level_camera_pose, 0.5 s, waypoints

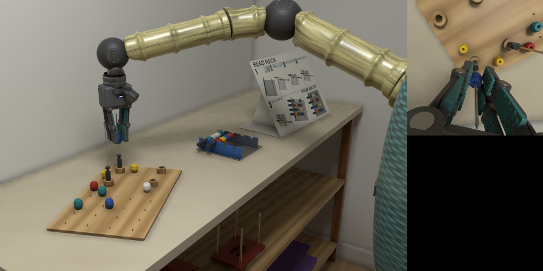R -243 417 1200, 0 100 0, -82 0 -57, 18. Base. Camera 541, 0 33 94, 100 -1 0
R439604550500600500418500443018 B500500500

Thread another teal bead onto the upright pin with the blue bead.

R439606550500600500418500443036
